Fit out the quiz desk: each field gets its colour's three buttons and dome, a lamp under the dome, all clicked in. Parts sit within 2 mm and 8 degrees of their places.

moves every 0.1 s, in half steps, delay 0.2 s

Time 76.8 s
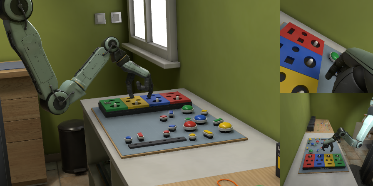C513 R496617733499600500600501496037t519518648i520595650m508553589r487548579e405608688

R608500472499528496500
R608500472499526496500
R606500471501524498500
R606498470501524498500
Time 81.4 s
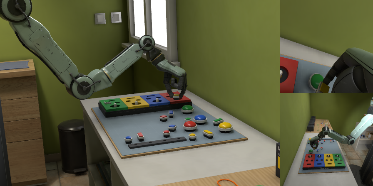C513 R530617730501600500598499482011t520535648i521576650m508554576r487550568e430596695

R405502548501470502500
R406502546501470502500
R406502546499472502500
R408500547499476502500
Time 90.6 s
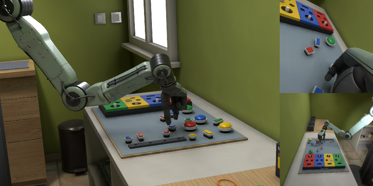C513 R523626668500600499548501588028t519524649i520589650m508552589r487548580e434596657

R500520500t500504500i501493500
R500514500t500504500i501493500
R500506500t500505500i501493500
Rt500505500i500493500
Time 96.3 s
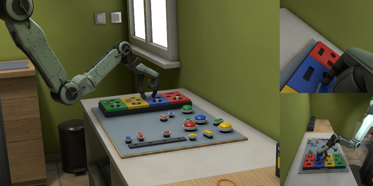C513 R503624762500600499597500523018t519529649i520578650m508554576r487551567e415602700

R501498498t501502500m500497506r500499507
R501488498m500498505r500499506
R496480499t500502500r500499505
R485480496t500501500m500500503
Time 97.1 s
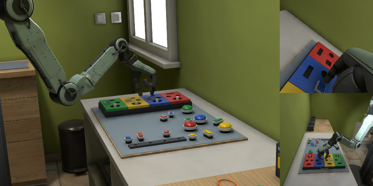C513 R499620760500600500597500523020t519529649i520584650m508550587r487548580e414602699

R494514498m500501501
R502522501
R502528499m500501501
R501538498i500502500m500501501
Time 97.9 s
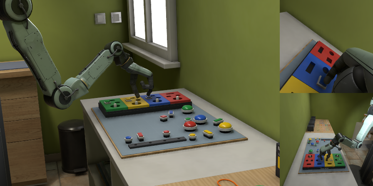C513 R496622759504600502597496523018t519529649i520580648m508552589r487548580e409605696

R494510498i499507502
R496496499i499506502
R498488499i499505502
R500486500
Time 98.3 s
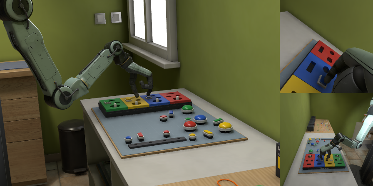C513 R495622759502600501597498523020t520529649i520583650m508552589r487548580e409605696

R500492500i500498499
Ri501496499
Ri500497499
Rt500499500i500500499
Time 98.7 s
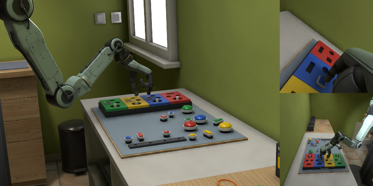C513 R495620759500600500597500523022t519529649i520586651m508552589r487548580e410604697

R502492492t500495500i499504500
R507484481t500492500i500508500
R516484459500496500500t500491500i500509500
R525490434500492500500
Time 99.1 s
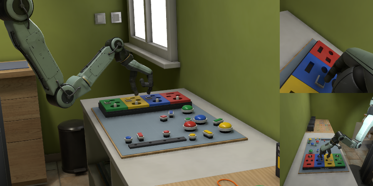C513 R495619758500600500597500523025t519525649i520587650m508552590r487548580e411604697

R531496417500488500500
R534498408500482500500
R535500406500478500500t500499500
R535502406500476500500
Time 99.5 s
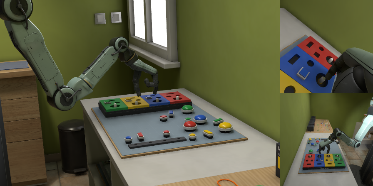C513 R501617743500600500595500530036t519518649i520594650m508552590r487548580e412605692

R535500406500476500500
R537500406500478500500
R536502408498480499500
R533508412498482501500
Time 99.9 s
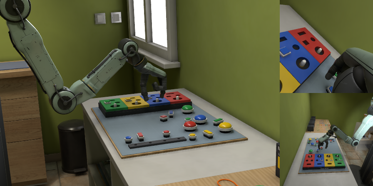C513 R509617722500600501588500547037t519518649i520594650m508552590r487548580e415606682

R527518427499488502500
R521526446500494500500
R511528468
R504522487
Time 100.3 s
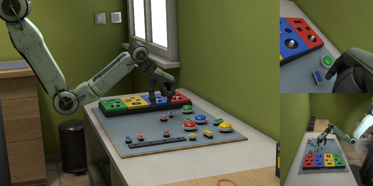C513 R516620705499600500582500557037t519518649i520594650m508552590r487548580e419605675

R501512498
hold
hold
hold
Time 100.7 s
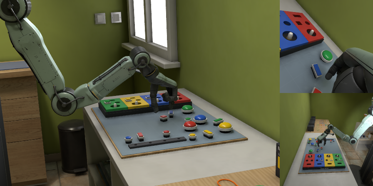C513 R517624702500600500582500557037t519518649i520594650m508552590r487548580e419605673

R500508500500498500500t500504500i500497500
R500518500t500505500i500495500
R500526500500498500500t500505500
R500530500t500504500i500495500
R500528500t500504500i500495500
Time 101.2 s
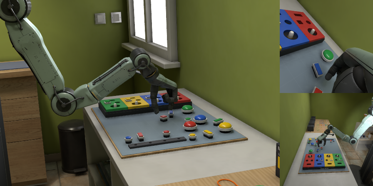C513 R517625702500600500581500558033t519520649i520592650m508552590r487548580e418605673

R500522500t500504500i500496500
R500516500t500504500i500495500
R500512500t500505500i500496500
Rt500505500i500495500
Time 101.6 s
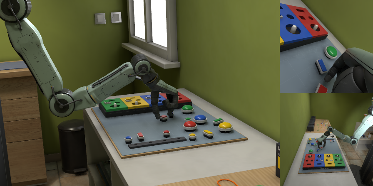C513 R517631702499600500581500559025t519525649i520586650m508552589r487548580e416606673

Rt500505500i500495500
R500500500t500505500i500495500
Rt500505500i501495500
Rt500505500i501495500
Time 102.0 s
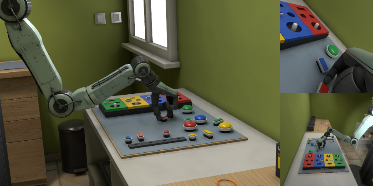C513 R517633702500600500581500559016t520531649i520581650m508552589r487548580e415606673

Rt500501500i500499500
Rt500506498i500495498m500500499r500500499
Rt501511497i501490497m500499496r500500496
R500498500t501513496i502488496
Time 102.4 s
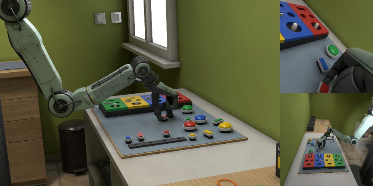C513 R517633702500600500581500559012t520534649i521578650m508552589r487548580e415606673

R500488500i502488497m500500496r500500496
R499474502t501512497i502487497m500500496r500500497
R501456517500502500500m500500496r500500497
R507442535500504500500m500500496r500501497
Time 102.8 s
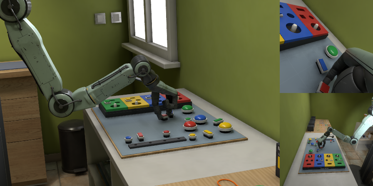C513 R517631702500600500581500558010t520536648i521577650m508552585r487549575e416606673

R510446561500508500500
R512460582500514500500m500500496r500501497
R513474593500516500500
R514484597501518498500m500501497r500501497
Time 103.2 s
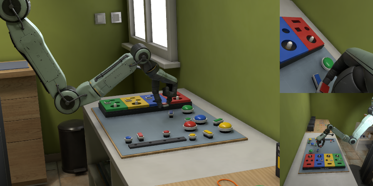C513 R518620712500600500584500554010t520535649i521576650m508552580r487549571e421604676

R514494599501520498500
R514498599500520500500
R516500600500518500500m500501499r500501499
R514500599501518498500
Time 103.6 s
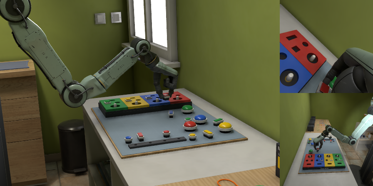C513 R521617733500600500591500542010t520535649i521576650m508553577r487551568e425601687

R514500597501516498500
R513500593501514498500
R512504582501510498500
R510508567
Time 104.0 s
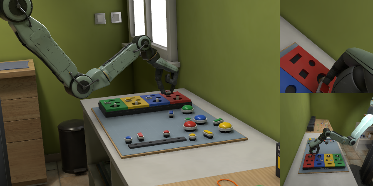C513 R525617755500600499596500529011t520535649i521576650m508554576r487551567e429595699

R507512541
R503514519
R501510504
hold
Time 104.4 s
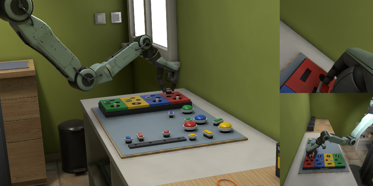C513 R527620768500600499596500526011t520535649i521576650m508554576r487551567e432590708

hold
hold
R500504500500504500500
R498508499500508500500
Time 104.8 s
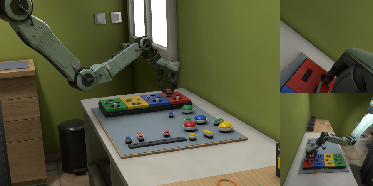C513 R527620768500600500596500526011t520535649i521576650m508554576r487551567e432590708

R498510499
R498510499
R500508500
R500508500
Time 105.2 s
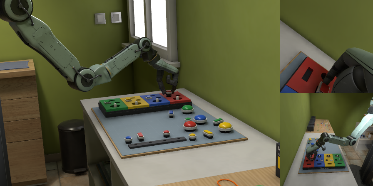C513 R526622768500600500597500523011t520535649i521576650m508554576r487551567e432590708

R500508500t502513497
R500506500
hold
hold
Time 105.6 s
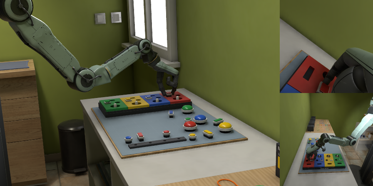C513 R526624768500600499597500523011t520535649i521576650m508554576r487551567e431590708

hold
R500500500t501506498i501494498
R500502500t499500500i500499500
Rt500499500i500501500
hold
Rt501500500i500501500
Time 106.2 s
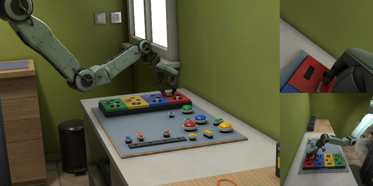C513 R526624768500600500597500523013t519534649i521577650m508554576r487551567e431590708

Rt501499500i500501500
Rt500495500i499505500m500500501r500500501
Rt500494500i499507500m500499506r500498506
Rt499497500i499504500m500498509r500497508
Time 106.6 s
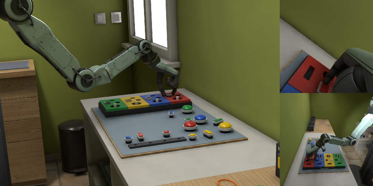C513 R526624768500600500597500523015t520533649i521579650m508554576r487551567e431591708

Rt500499500m500498509r500498508
R501498498m500500503r500499506
R501488498m500500503r500500504
R496480499m500500503
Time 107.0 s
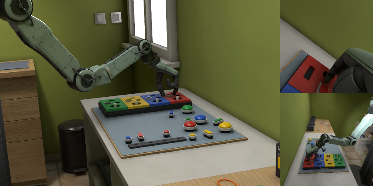C513 R526624768500600500597500523021t520528649i520584650m508551585r487548576e431591708

R485480496
R473486492m499501502
R468492489
R470498489m500501501
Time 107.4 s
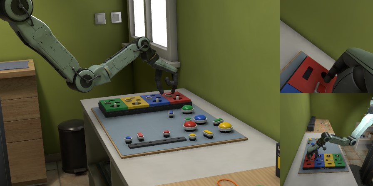C513 R524621767501600500597499523021t520528649i520584650m508551588r487549579e431591708

R483506493
R495514496501500502500
R502522499
R502528499
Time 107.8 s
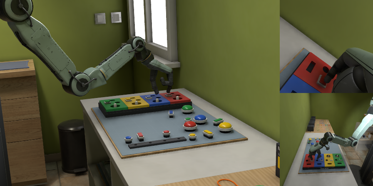C513 R519621766501600500597499523021t520528649i520584650m508552589r487549579e427594706

R501538498i500501500
R501546498497500503500
Ri500504501
R494540498i499505502
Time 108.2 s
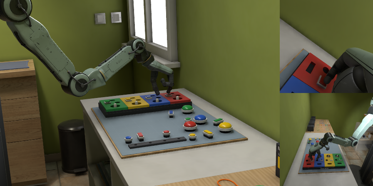C513 R520622766503600502597497523019t520528649i520580649m508552589r487549579e426595705

R492526498i499507502
R492510500
R496498501i499506502
R498488499
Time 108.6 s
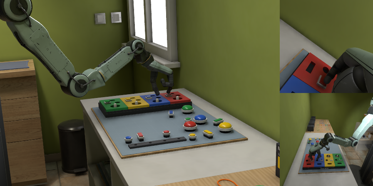C513 R520622766503600502597497523020t520528649i520582649m508552589r487549579e426595705

R500488500
R500492500i500498500
Ri500497499
hold
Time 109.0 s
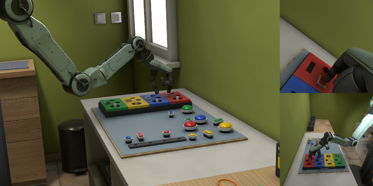C513 R519620766500600500597500523023t520528649i519587651m508553589r487549579e427594705

R501498498
R505490491t500497500i500503500
R512484480t500493500i500507500
R525486457500498500500t500490500i500510500
